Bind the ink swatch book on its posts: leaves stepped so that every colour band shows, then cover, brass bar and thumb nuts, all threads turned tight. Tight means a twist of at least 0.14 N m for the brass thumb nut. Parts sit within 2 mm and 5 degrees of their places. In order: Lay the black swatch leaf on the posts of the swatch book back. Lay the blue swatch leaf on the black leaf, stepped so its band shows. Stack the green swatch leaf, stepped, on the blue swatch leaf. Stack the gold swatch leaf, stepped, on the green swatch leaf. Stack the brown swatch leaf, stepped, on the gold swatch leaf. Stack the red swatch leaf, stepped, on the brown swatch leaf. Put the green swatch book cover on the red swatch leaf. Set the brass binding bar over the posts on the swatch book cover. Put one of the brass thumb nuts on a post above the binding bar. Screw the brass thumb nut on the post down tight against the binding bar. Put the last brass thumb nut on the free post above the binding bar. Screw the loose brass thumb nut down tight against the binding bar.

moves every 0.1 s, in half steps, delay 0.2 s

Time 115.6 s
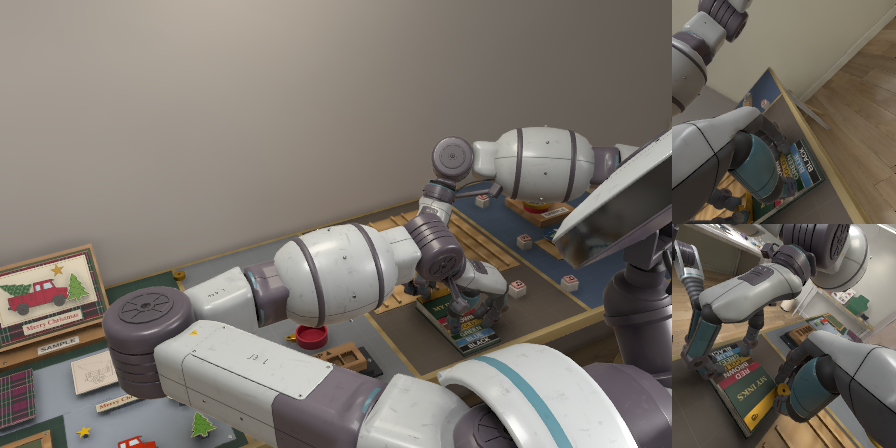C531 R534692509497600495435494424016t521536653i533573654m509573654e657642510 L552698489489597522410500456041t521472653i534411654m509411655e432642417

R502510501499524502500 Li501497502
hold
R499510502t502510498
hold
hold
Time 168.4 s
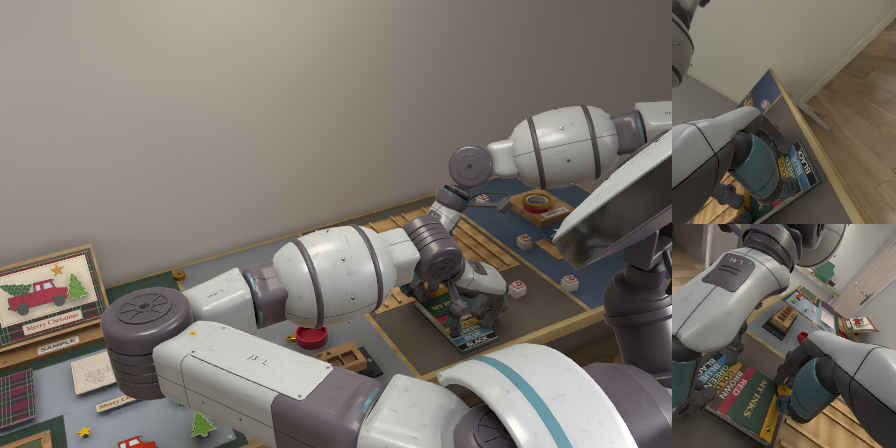C531 R534693509499600499416499445016t518538652i535572654m509578656e661614507 L552698489490597522410501456041t522473653i534412655m509411655e431642417

R497502501501402498500t501493500i500508499m500508499e403520515
R499504502499402497500t502492501i499512500m500507500e394510511
R497502501499402497500t503495501i498512500m500504500e396504505
R497502501501402498500t502499501i499505501e405500500 Lt501501500
R497504501502404496500t501502500e409492496
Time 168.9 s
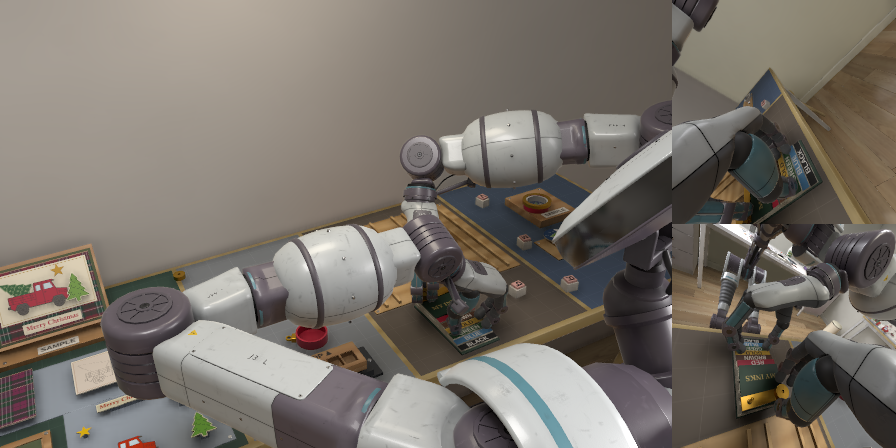C531 R534693509499600499488499401030t519532652i535580654m509584655e638623512 L552698489490597522410501456040t522472654i534412655m509411655e432642417

R497506501502410496500t501502500i500499500 Lt500501500
R497504501502442496500i500499500
Lt500501500
R501502503501496498500 Li500497500
Rt500502500i500498500m500498500
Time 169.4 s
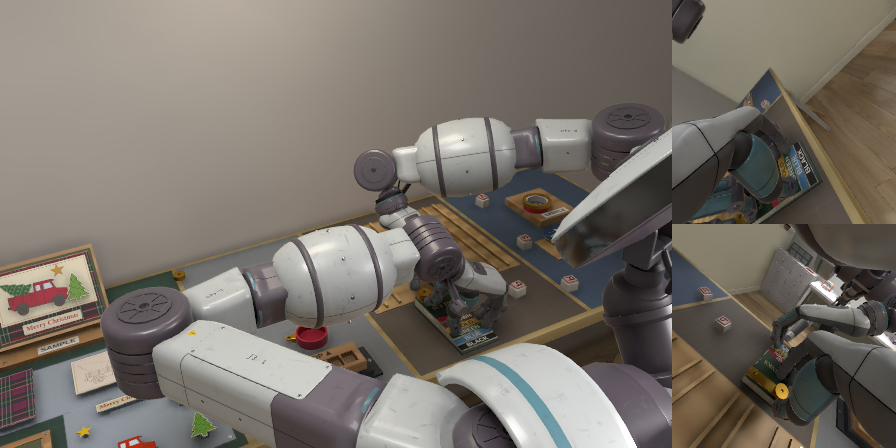C531 R533693509500600499560499420033t521531653i534585654m509585655e620623511 L552698489490597522410501456040t522472653i534411655m509411655e432642417

Rt500505500i500495500m500494500
Ri500495500
Rt500504500i500495500m500494500 Li501497501
Rt500499500i500494500m500494500
Ri500495500m500494500
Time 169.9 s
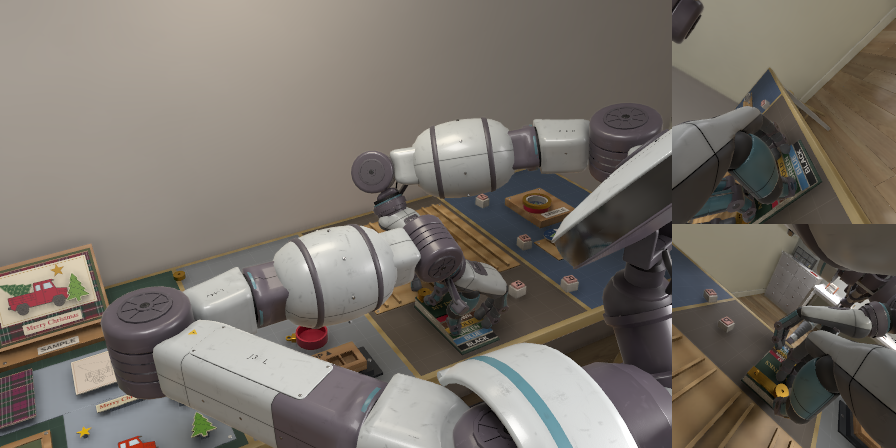C531 R534693509501600499562499421025t521535653i534580655m509580655e619623511 L552699489490597522410501456041t521472653i533411654m509411655e432641417

Ri500494500m500494500
R499502502t500501500i500499500m500499500 Li502497501
Rt501511498i499496499m499496498
Rt502520495i498492497m499492496
R499502502500506500500t502525492i498488495m499489494 Lt500501500
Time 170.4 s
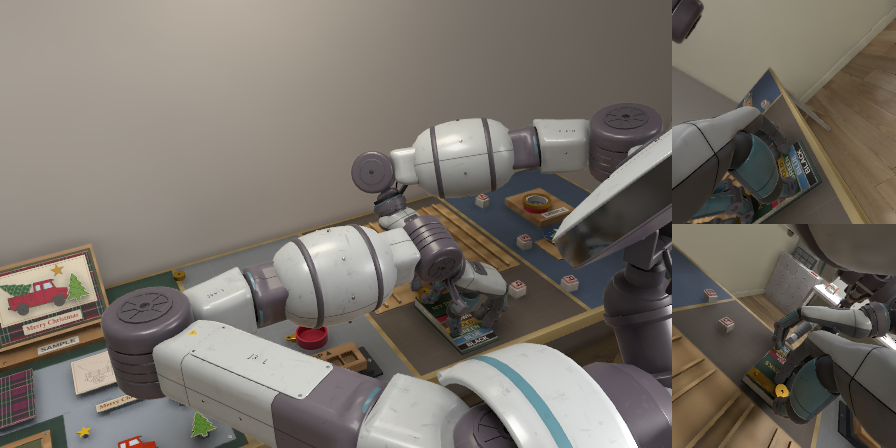C531 R534693509501600499562499421019t521534653i534574655m509573655e619623511 L552698489490597522410501456041t521472653i533411654m509411655e432642417

R499504502500542500500e525500503 Li501498501
R501504503500580500500t502521494m499490496e557500504
R501506503499600502500t504523493i497488496m499488496e582502505
R501506503499604502500t508523493m499487495
R501508503497606501500t511523493i498490497e607502497 Li501497501
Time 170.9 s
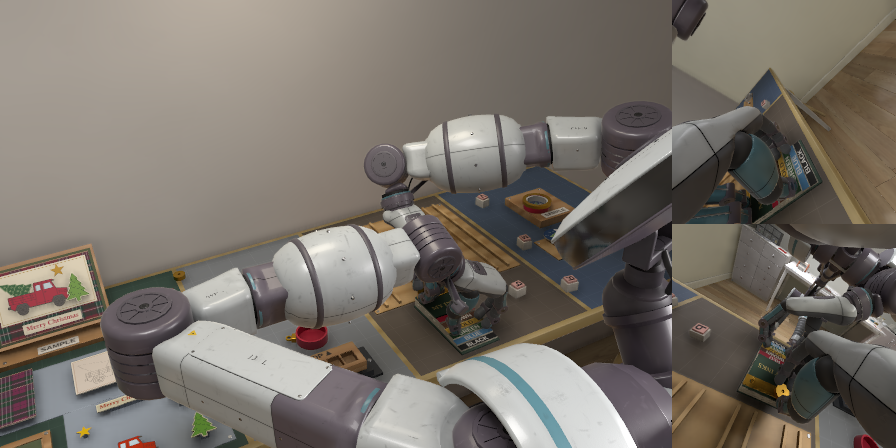C531 R534693509501600500527500404014t515538652i534572654m509574654e625622511 L552698489490597522410501456041t522473653i534412655m509411655e431642417

R502508505497604501500t513523493e608490490
R502510505498602504500t514517496i499494498m500491496e603484486
R502514505498594504500t506511497i499496499e599480482
R504514506498562504500
R504514506499528502500t508512496i499496499m499490495
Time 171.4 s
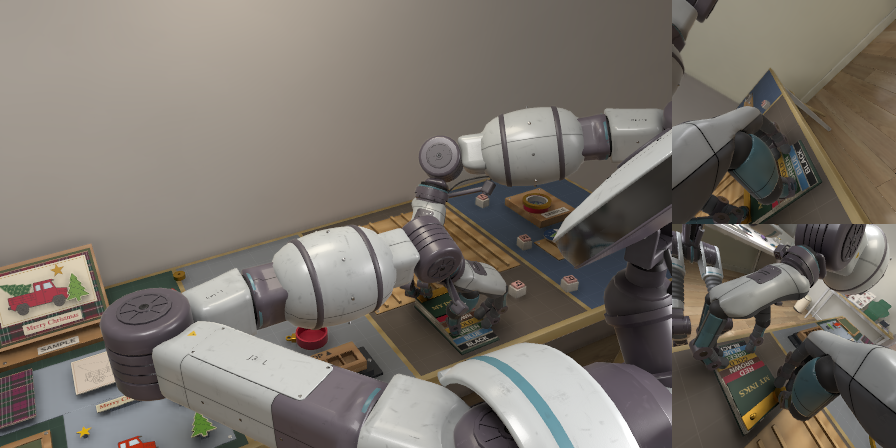C531 R533692509500600500438500421002t516547650i533566652m509571654e650619510 L552698489490597523410501456041t521473653i534412655m509411655e431642416

Rt509513496
hold
Rt509515496m500488495
Rt509515495i498495498
Ri498496498
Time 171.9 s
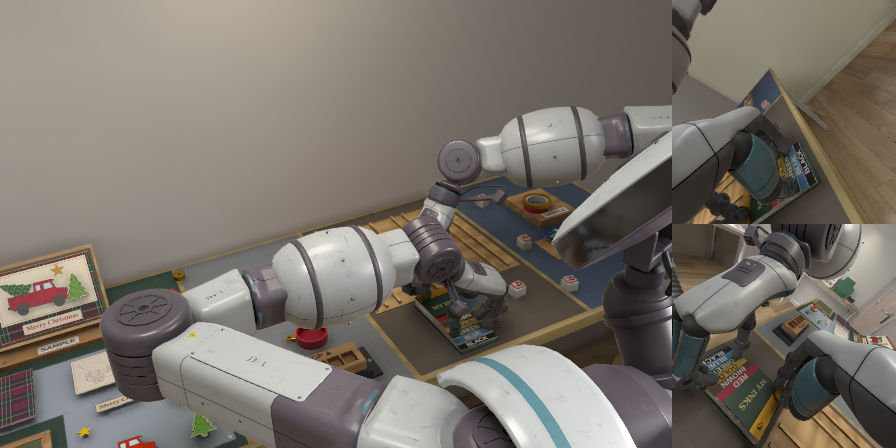C531 R533692509499600499424499435001t514547650i533565652m508572654e658617508 L552699489491597523410501456041t521473653i534412655m509411655e431642417

R503512503t508507498i499501500m499494496 Lt501500500
R503510503t507495501i501511501m500504498
Rt507485503i502517502m500512500 Li501497500
Rt507483503i501516502m501513500
Rt506481503i500511501m500509501
Rt505483503i499504501
Rt501495501 Li500498501
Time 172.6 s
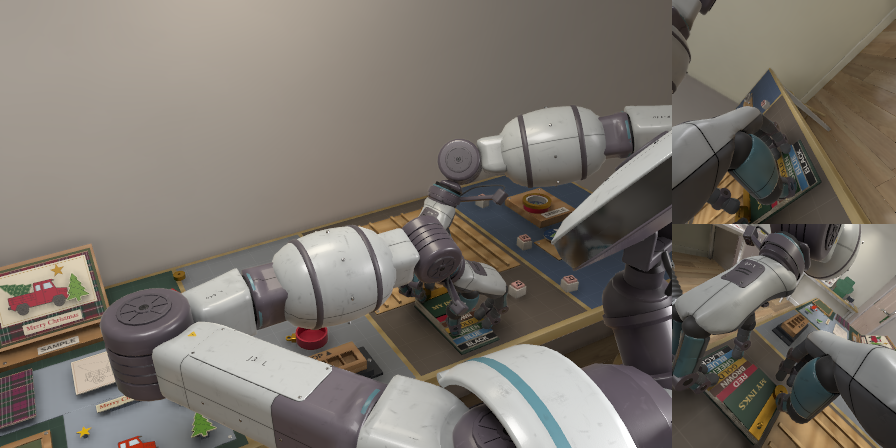C531 R534692509499600499424499435026t521537652i534582654m509583654e658617508 L552699489490597522410501456041t521472653i534411654m509411655e431642417

Rt499502500 Li500498501
Rt498505500 Lt501498500i500499500m500502499
R502504505 Lt501494499i500501500m500503499
R502504505500484500500t499502500 Li500502500
R501504503500452500500e462520511
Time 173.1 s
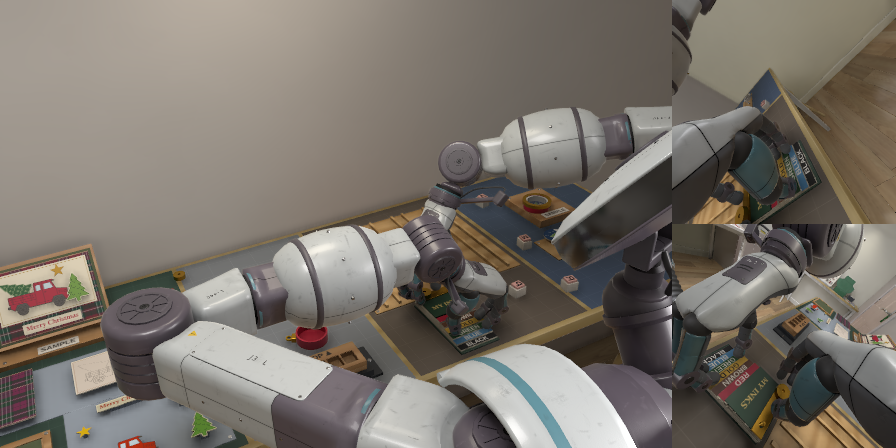C531 R534693509499600499424499435034t522530654i533585655m509585654e658617508 L552699489490597522410501456040t521473653i534411654m509412654e431642417

R499504502498430499500
R497502503499422497500e418520515 Lt500499500
R497504501499420497500 Lm500499500
R498504499501420498500e413506508 Lt500501501i500500501
R498506499499438497500 Lt500502501
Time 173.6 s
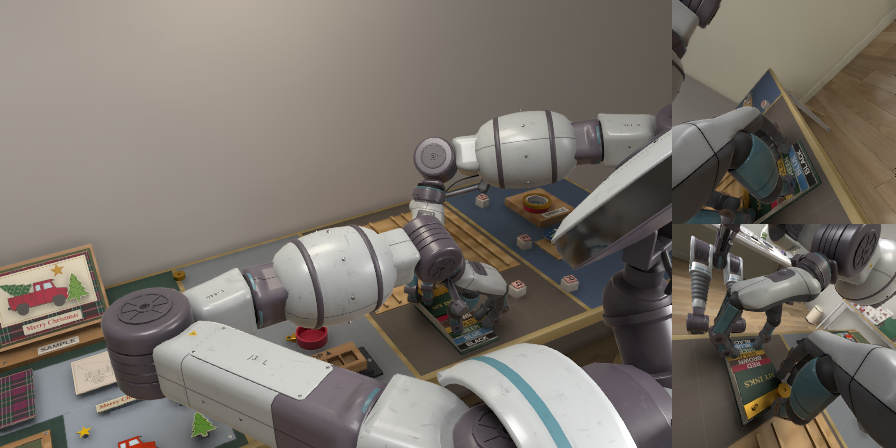C531 R534693510499600499466499406033t521532653i533585655m509585654e647622511 L552699489490597522410501456035t522468652i534412654m509414654e431642417

R497502501499470497500
hold
Lt500503501m500499501
Rt500504500i500495500m500497501
Rt500505500i500494500m500496501 Lt500503500
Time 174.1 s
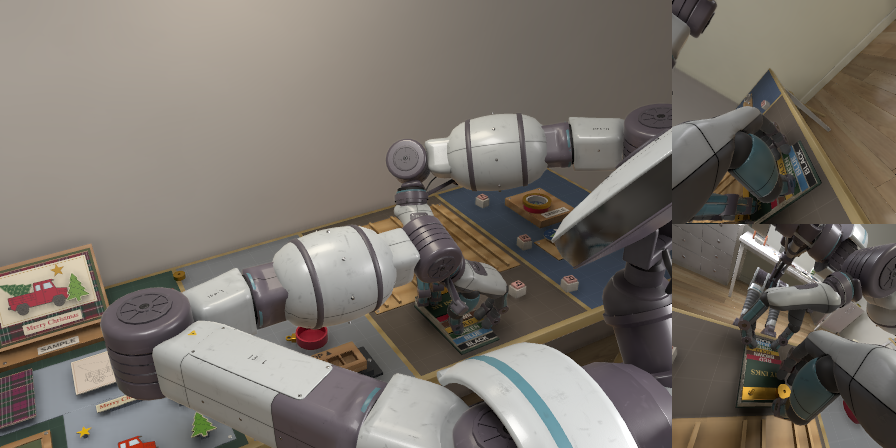C531 R534694509500600498501498400033t521532653i533585655m509585654e635624512 L552699489491597522410501456035t521468653i533412654m509413654e431642417

Rt500505500i500493500m500495500
Rt500501500i500493500m500494500
Ri500493500m500494500
Rt500499500i500493500m500494500
Ri500496499m500494499
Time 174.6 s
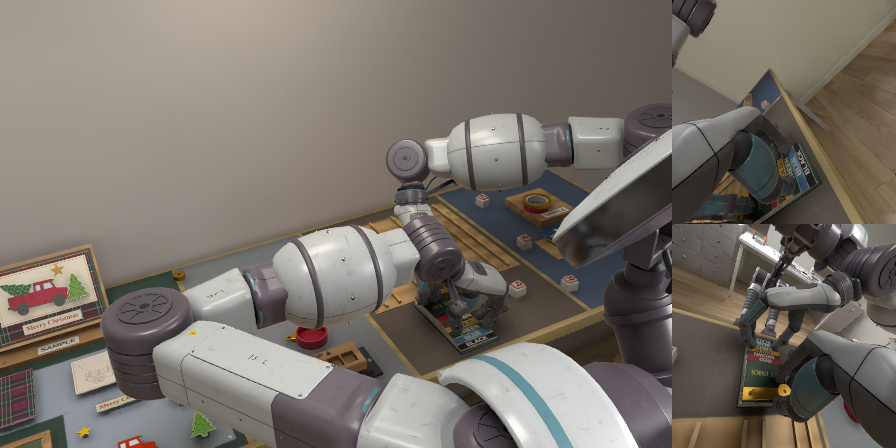C531 R534694510500600499501499400022t522535654i534576655m509578655e634624512 L552699489491597522410501456037t521469653i533412654m509412655e431642417

Rt500507499i500497499m500497499
Rt501517496i499494498m500494497
Rt502525492i498490496m499491495
R498504504500518500500t502526491i498489495m499489494
R499504502500548500500t502526491i498488495m499487494e547494498
R499504502500570500500t502524492
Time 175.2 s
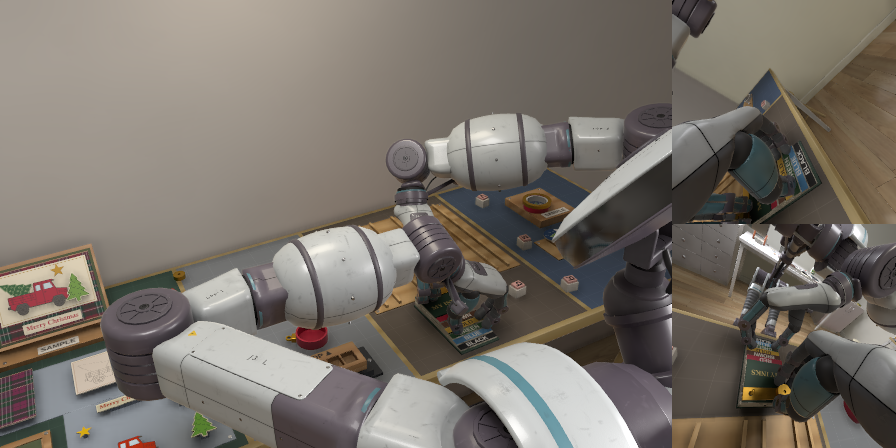C531 R534694510500600499501499400015t522537653i534571655m509575655e634624512 L552699489491597522410501456037t521470652i533412654m509412655e431642417

R498504504499578502500t504524492i497490497m499485494e579484490
R497504505501578503500t507525492
R498504504501576503500
R498504504499560502500e557482487
R497504505499532502500t513524493m499483493
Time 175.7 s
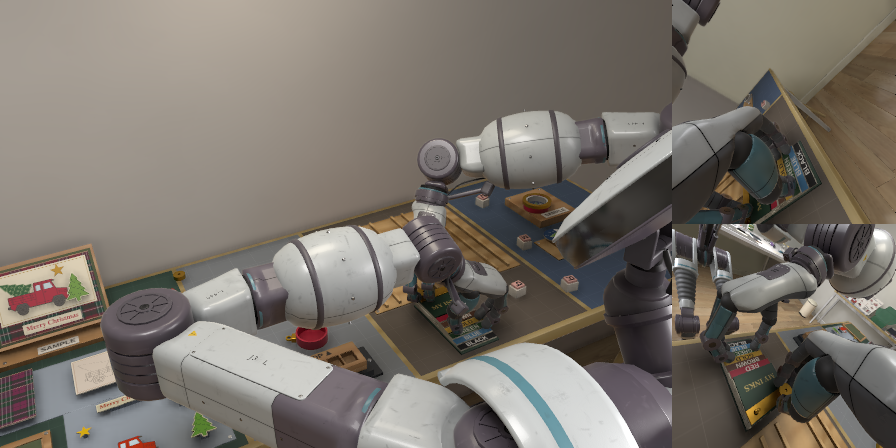C531 R534694509500600499445499416013t516540652i534568654m509577655e651620510 L552699489491597522410501456037t521470652i533413654m509412655e431642417

R497502505499512502500t517524493i498491497m499482493
hold
R497504505500504500500t520525493
hold
Rt521526492i497491496m499481492
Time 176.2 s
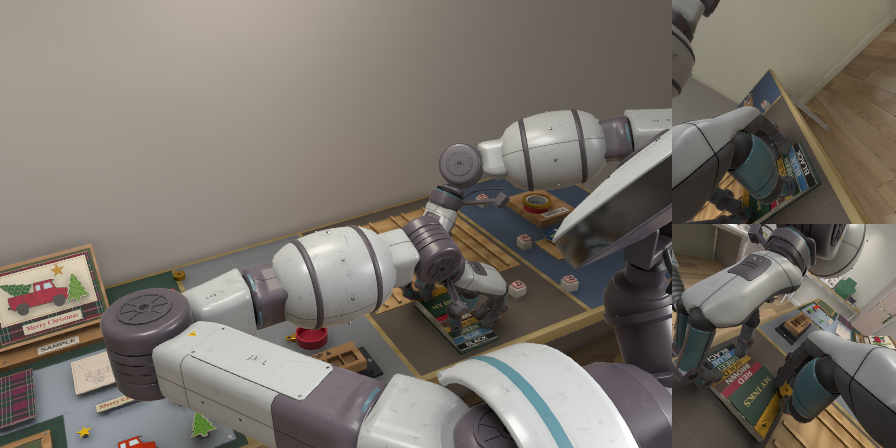C531 R534694509499600499425498434012t511540652i534567654m509577655e658618508 L552699489491597522410502456037t521470652i533413654m509412655e431642416

R497504505498518499500
R499504506498544499500t522527492i497490496e527470488 Le501504503
R499502506500548500500
R499502506500532500500
hold
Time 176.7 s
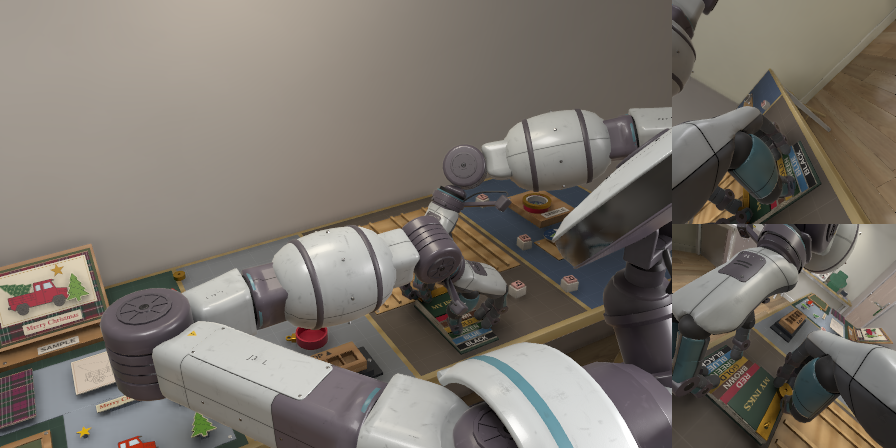C531 R534694509499600499417499445011t509540651i534567654m509577655e661615507 L552699489491597522410502456037t521470652i533413654m509412655e431642416

Rt526525493i497490496
Rt525524493
Rt525523494
Rt524522495i497491497
Rt513511499i498495499m499491497
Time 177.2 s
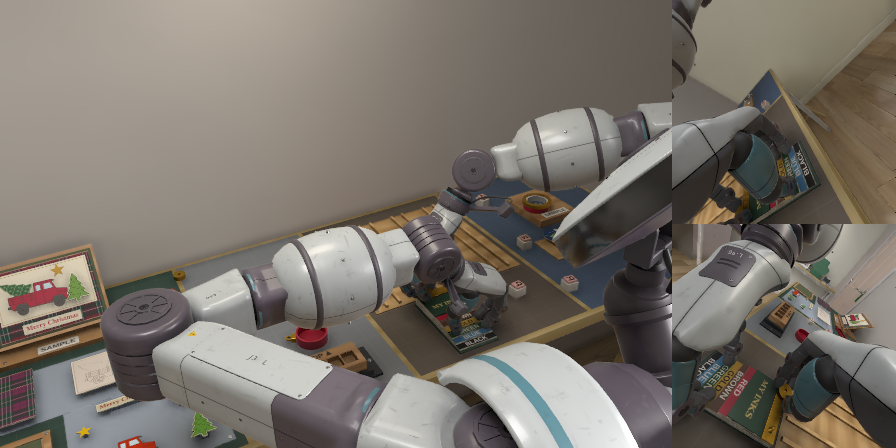C531 R534694509499600500411499455010t507540651i534566654m509576655e663613506 L552699489491597523410502456037t521470653i533412654m509412655e431642416

R498498504t500501500i500500499m500500501
R500496504t500499500i500501500m500501500 L497510503
R500498504 L497500503
Rt501499500i500501500m500500499 L495480502
Ri500501499m500500499 L494454499t500502501m500499500
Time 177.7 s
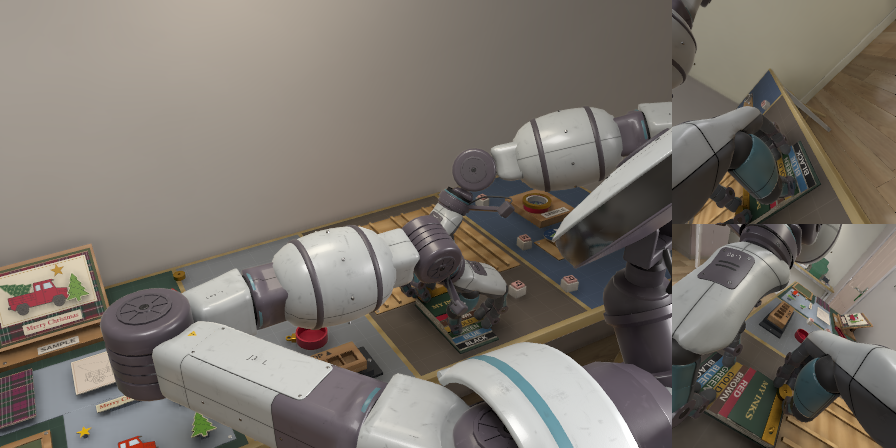C531 R534694509499600499410498456013t506539652i534567654m509577656e664613506 L552699489491597522410501456038t521470653i533412655m509412655e431642417

Rt502495500i500506500m500504499 L477438492t500501501i500501500m500501500
Rt509492501i500514500m500508499 L451438482
Rt511492501i500517500m500510499 L423450471m500501500e456468418
Rt510497501i499512500m500505499 L404468465
Rt506500501i499504501m500499500 L396480468498498499500
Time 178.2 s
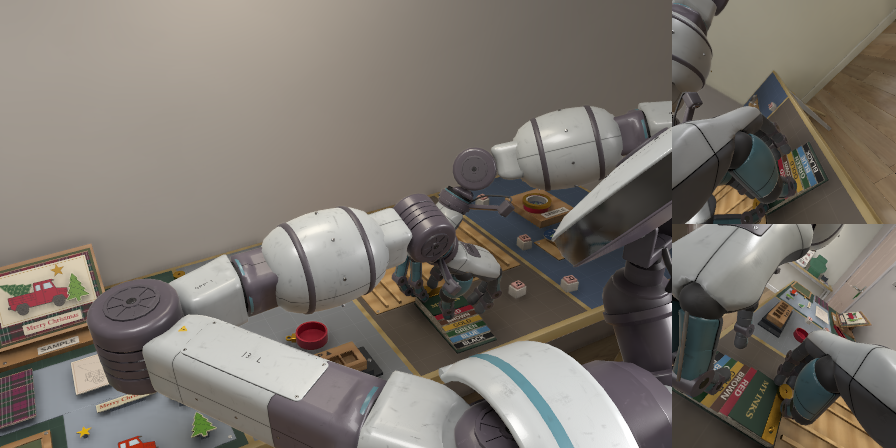C531 R534694510499600499410498457023t510534652i534574654m509582655e664612506 L546687487489597522410500456039t521472654i534412655m509413655e428636411

Rt505501501 L393486475496494498500
L391492492495492497500e473496406
Rt503501500 L392494514495488497500
R500498500 L396498536495486497500
R499490502 L398502550495486497500
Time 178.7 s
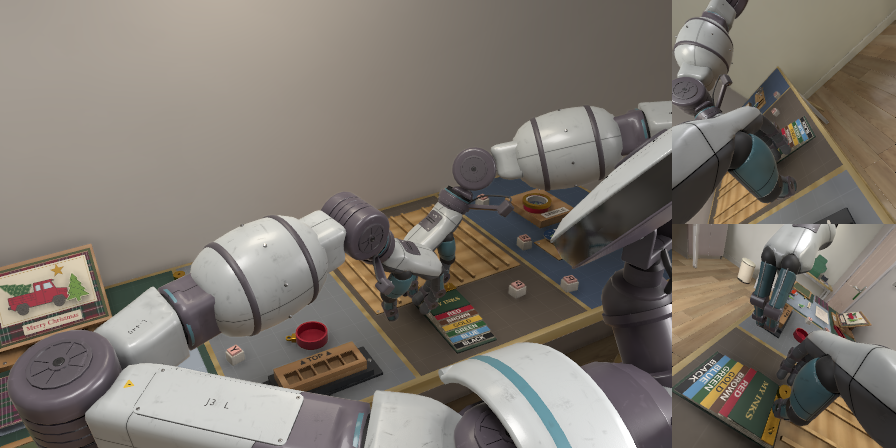C531 R534693510499600499410499457033t521531654i534585655m509584655e664612506 L519681480490597520412501453039t521472654i534413655m509413655e417634383

R503480497t499500500 L402504556495488497500
R510470487 L402502556495488497500e501500498
R526474468502500501500t499497500i500503500m500503500 L403502557495486497500e501498503
R541486449507502503500t500496500i500504500m500504500 L403502557496486498500e500498504
R554498435511502505500t500496500e565472468 L404504555496486498500
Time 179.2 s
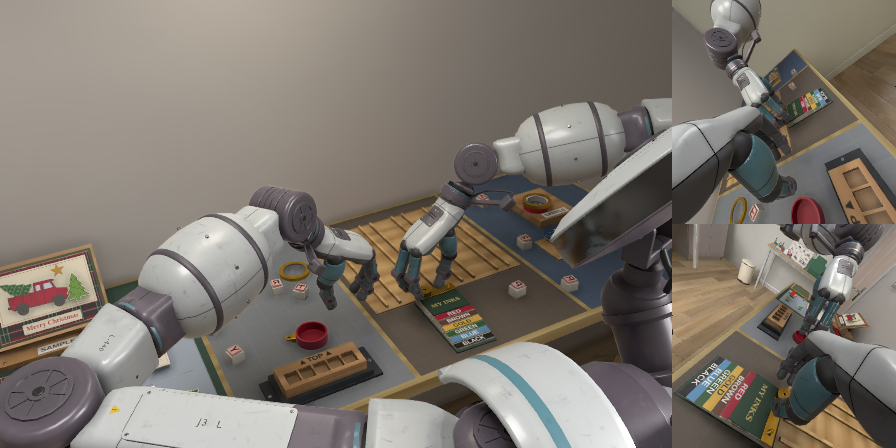C531 R535690509499600499410499457032t522532653i534584655m509584655e665610505 L491681492492599514418501443039t521472654i534413655m509413655e416635376

R557498429515502507500e575488466 L403500557496486498500
R549504437516502508500e571508471 L403500557497486497500
R538516451516502508500e552514478 L403504557497488497500
R524522471515502507500e535516485 L402504556496488498500
R510522487513502506500e520522494 L401504558496486498500
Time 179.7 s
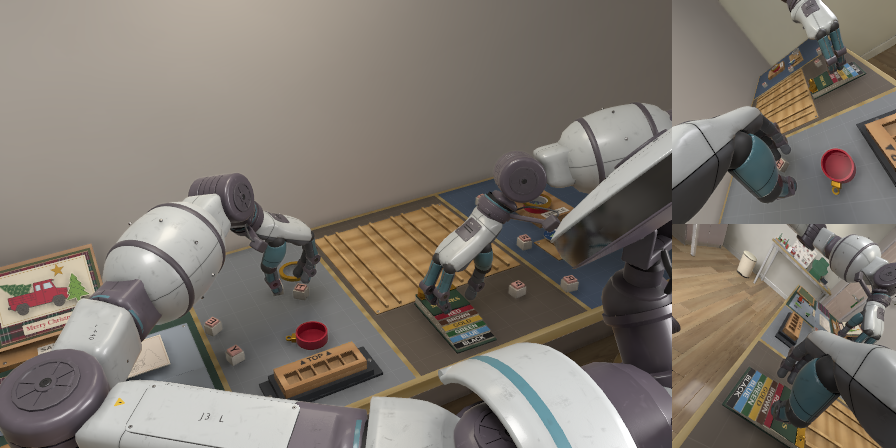C531 R548688493494599511409499458040t521528653i534588655m509588655e682606497 L465681507494599509426502433039t521472654i534413655m509413655e416636380

R502518496507500503500e511520501 L403502559496486498500
R500510500504500502500 L403502557496486498500
L403502557496486498500
L403502557496488498500
L403502559496488498500e529494575
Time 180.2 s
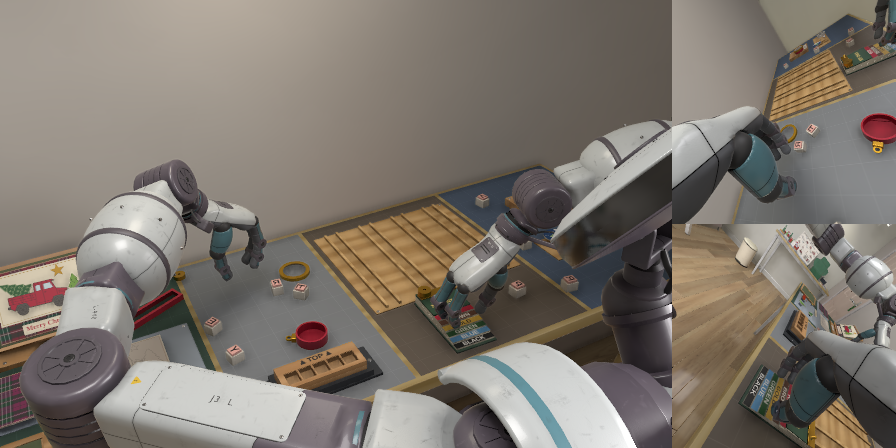C531 R551693490490597521409499460040t521527653i534588655m509588655e688610495 L438682522497600504434502425039t521472654i534413655m509413655e419637391

L403504559496486500500
L410510558497486501500
L420522554497490501500
L440536545497494501500
L465546532
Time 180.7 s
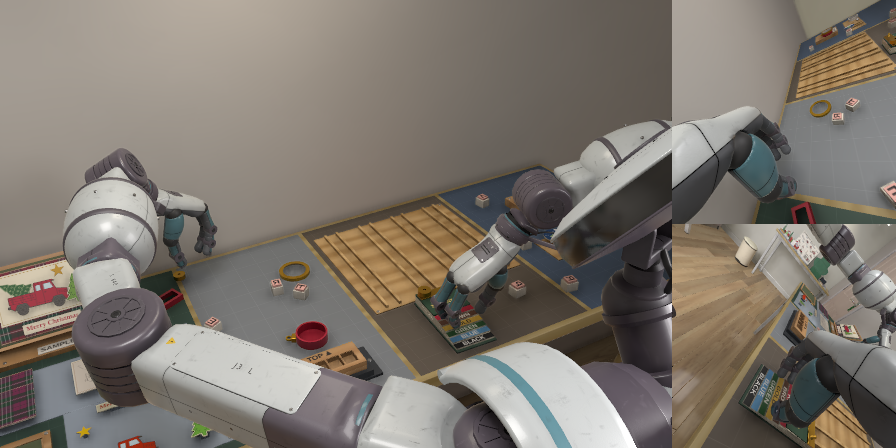C531 R551693490490597521408499460040t521527653i534588655m509588655e688610495 L412684536501600500444500417039t521472654i534413655m509413655e428637411

L485544522
L495530511
L499514506
L499506502
hold
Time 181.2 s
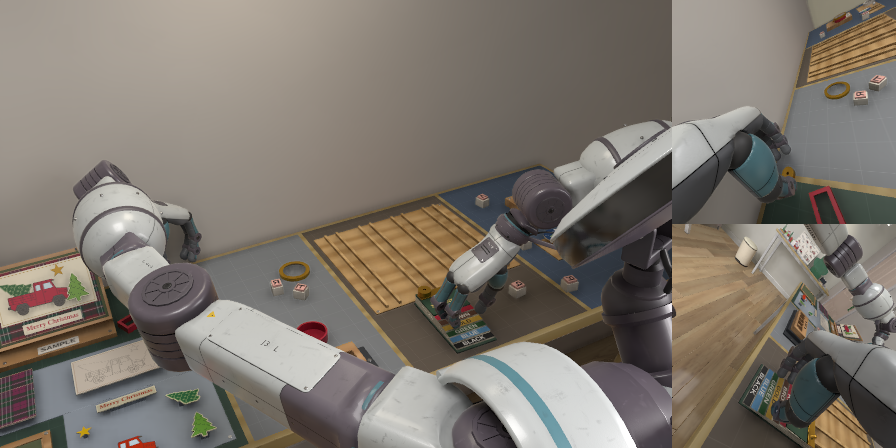C531 R551693490490597521409499460040t521527653i534588655m509588655e688610495 L403694543501600499446500416038t521472654i534413655m509413655e439640428

hold
hold
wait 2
R499498497
hold
R501500498
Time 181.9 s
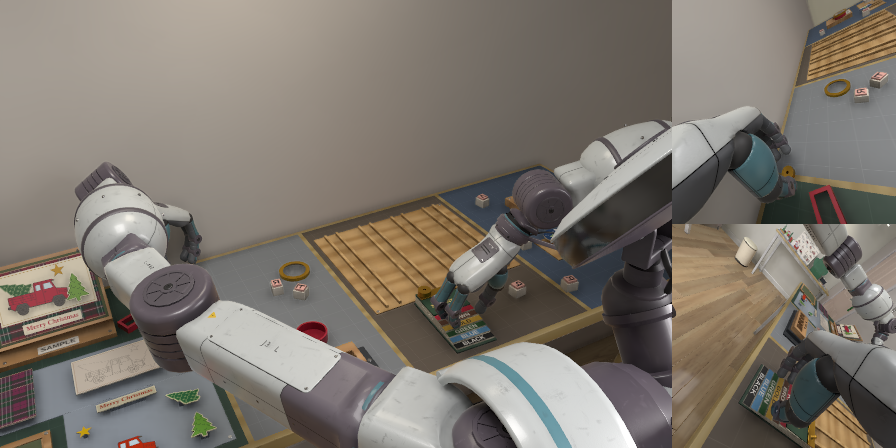C531 R551693490490597521409499460040t521527653i534588655m509588655e688610495 L403694544500600499446499416038t521472654i534413655m509413655e439641428

hold
hold
L495508506503500499500
L491518511
L493534510503500499500
L496540509503500499500
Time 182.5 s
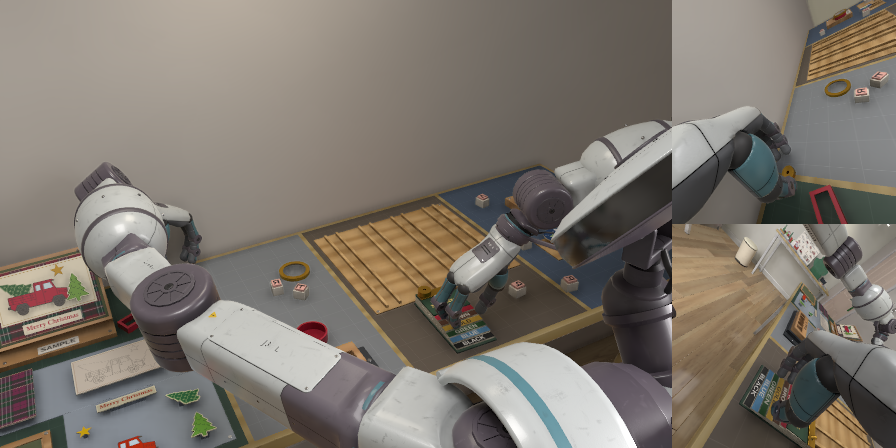C531 R551693489490597521409499460040t521527653i534588655m509588655e688610495 L402695544500600500446500416038t521472654i534413655m509413655e440641429

L496532505503498497500
L499516502t500497500i500503500m500502500
L499508497502500501500t500493500i500506500m500506500
L501506498t500491500i500509500m500509500
Lt501488500i500511500m500510500
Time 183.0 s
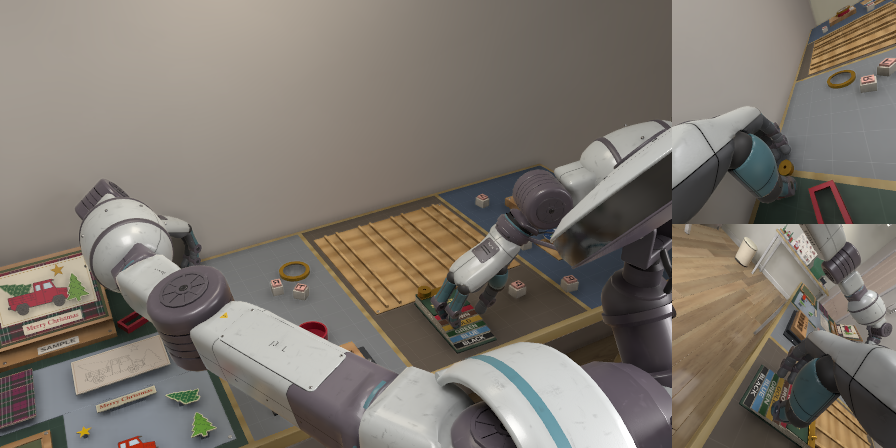C531 R551693489490597521409499460040t521527653i534588655m509588655e688610495 L401702546502600502447503416037t521471654i534413655m509413655e443645432

Lt501491500i500506500m500506500
Lt500493499i500506499m500506499
Lt500495498i500502499m500502499
Lt501492497i500503499m500503498
Lt501489497i499503499m500504498
